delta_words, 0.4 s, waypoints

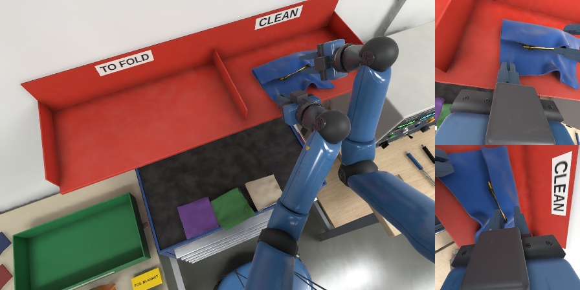R 252 596 561, -43 71 56, -22 -68 70, 28. L 178 637 462, -30 58 76, 93 0 37, 4. Base. Camera 991, -2 90 44, 100 2 0

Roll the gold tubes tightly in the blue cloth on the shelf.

R left 2 up 1 away 3 tipnear 2 ccw 3 tipleft 2 open 40 L right 0 open 1 B500500500
